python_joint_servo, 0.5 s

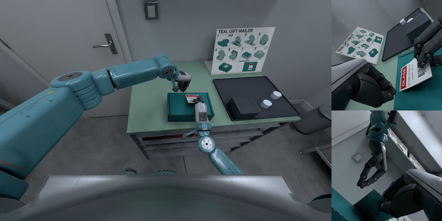R joints -5 19 -32 109 85 38 -78, 473 -154 126, 89 -1 -46, 46 0 89, 0, tips 16 42 124, 21 54 125, 5 53 125. L joints 77 6 -85 69 64 -46 11, 551 -92 140, 7 -4 -100, -57 82 -8, 0, tips 13 -45 123, 22 -50 125, 3 -51 125. Torso joints 378. Base. Head 0 56. Camera 116 0 582, 56 0 -83, 0 -100 0
right.servo_j([-0.090, 0.332, -0.565, 1.904, 1.485, 0.656, -1.364])
right.gripper.move(0.000)
right.move_thumb(0.016, 0.042, 0.124)
right.move_index(0.021, 0.054, 0.125)
right.move_middle(0.005, 0.053, 0.125)
left.servo_j([1.350, 0.109, -1.490, 1.206, 1.121, -0.799, 0.184])
left.gripper.move(0.000)
left.move_thumb(0.013, -0.045, 0.123)
left.move_index(0.022, -0.050, 0.125)
left.move_middle(0.003, -0.051, 0.125)
torso.move(0.378)
base.move(0.000, 0.000, 0.000)
head.move(0.001, 0.980)

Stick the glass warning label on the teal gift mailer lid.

right.servo_j([-0.112, 0.331, -0.557, 1.927, 1.601, 0.640, -1.470])
right.move_thumb(0.017, 0.050, 0.122)
right.move_index(0.021, 0.047, 0.122)
right.move_middle(0.005, 0.050, 0.123)
left.servo_j([1.319, -0.047, -1.500, 1.038, 1.084, -0.764, 0.186])
left.move_thumb(0.014, -0.045, 0.123)
left.move_index(0.023, -0.049, 0.125)
left.move_middle(0.003, -0.050, 0.126)
head.move(0.004, 0.978)
